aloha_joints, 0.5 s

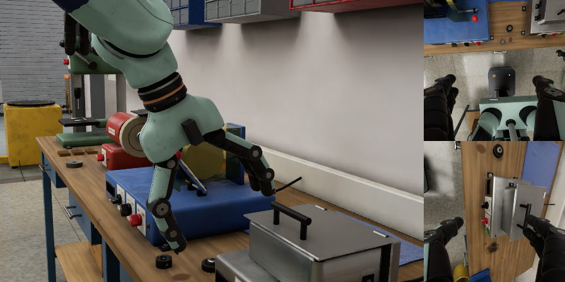R joints -10 15 -6 114 -49 35 23, 625 -253 218, 45 -1 -89, 89 -1 45, 128, tips 0 -76 176, 15 74 178, -15 74 178. L joints -32 20 -4 72 -57 119 78, 521 108 454, 0 0 -100, 0 -100 0, 152, tips 0 92 177, 15 -91 178, -15 -91 178. Torso joints 524. Camera 326 -810 433, 45 88 -18, 89 -45 1
[-0.563, 0.356, -0.062, 1.265, -0.994, 2.085, 1.355, 1.00, 0.000, 0.092, 0.177, 0.015, -0.091, 0.178, -0.015, -0.091, 0.178, -0.172, 0.268, -0.098, 1.989, -0.853, 0.613, 0.402, 0.84, 0.000, -0.076, 0.176, 0.015, 0.074, 0.178, -0.015, 0.074, 0.178, 0.524]

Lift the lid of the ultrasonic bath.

[-0.563, 0.356, -0.062, 1.265, -0.994, 2.086, 1.355, 1.00, 0.000, 0.092, 0.177, 0.015, -0.091, 0.178, -0.015, -0.091, 0.178, -0.175, 0.312, -0.136, 2.008, -0.902, 0.501, 0.495, 0.84, 0.000, -0.076, 0.176, 0.015, 0.074, 0.177, -0.015, 0.074, 0.177, 0.524]
